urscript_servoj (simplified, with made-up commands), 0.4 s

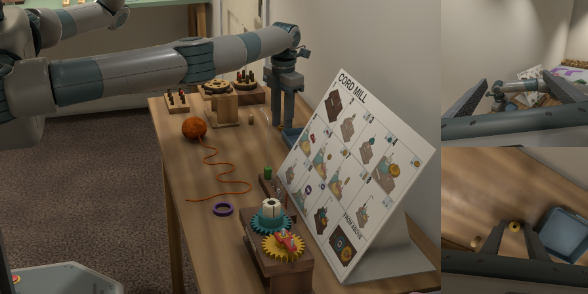R joints 93 -3 -101 39 -80 85 21, 777 11 18, 0 0 -100, 33 -94 0, 44. L joints 74 53 -17 139 -102 67 46, 499 160 469, 68 -73 -7, -72 -68 12, 128. Torso joints 570. Base. Camera 320 -1430 727, 17 87 -46, 98 -20 -2
right: servoj([1.6211, -0.0504, -1.7595, 0.6727, -1.3913, 1.4850, 0.3716])
right: rq_move(167)
left: servoj([1.2865, 0.9217, -0.2895, 2.4281, -1.7730, 1.1655, 0.7956])
left: rq_move(0)
set_torso([0.570])
set_base([0.000, 0.000, 0.0000])

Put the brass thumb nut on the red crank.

right: servoj([1.6216, -0.0531, -1.7592, 0.6660, -1.3905, 1.4882, 0.3677])
right: rq_move(223)
set_base([0.000, 0.000, -0.0003])
